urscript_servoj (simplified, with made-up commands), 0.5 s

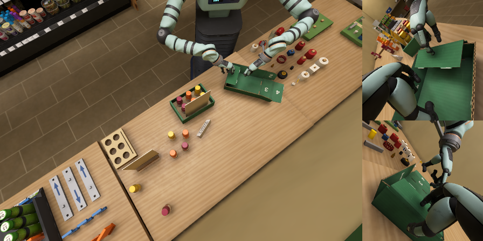R joints 63 39 -58 100 84 -50 8, 495 27 75, 7 23 -97, 32 92 24, 26, tips 13 12 104, 12 65 105, 5 37 62. L joints 57 58 -47 105 95 -72 15, 514 152 88, -1 4 -100, -55 84 4, 28, tips 13 -11 90, 13 -67 91, 5 -36 63. Torso joints 220. Base. Camera 1104 -210 956, -32 -6 -95, 0 100 -6
right: servoj([1.1044, 0.6894, -1.0173, 1.7403, 1.4643, -0.8754, 0.1321])
right: rq_move(173)
right: set_thumb([0.013, 0.012, 0.104])
right: set_index([0.012, 0.065, 0.105])
right: set_middle([0.005, 0.037, 0.062])
left: servoj([0.9986, 1.0054, -0.8163, 1.8290, 1.6658, -1.2507, 0.2639])
left: rq_move(166)
left: set_thumb([0.013, -0.011, 0.090])
left: set_index([0.013, -0.067, 0.091])
left: set_middle([0.005, -0.036, 0.063])
set_torso([0.220])
set_base([0.000, 0.000, 0.0000])

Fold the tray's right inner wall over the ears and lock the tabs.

right: servoj([1.1061, 0.6841, -1.0240, 1.7291, 1.4650, -0.8814, 0.1302])
right: rq_move(179)
right: set_index([0.013, 0.061, 0.105])
right: set_middle([0.005, 0.036, 0.062])
left: servoj([0.7810, 1.0952, -0.7903, 2.0224, 1.5112, -1.0984, 0.2562])
left: rq_move(165)
left: set_index([0.013, -0.068, 0.091])
set_base([0.000, 0.000, 0.0001])
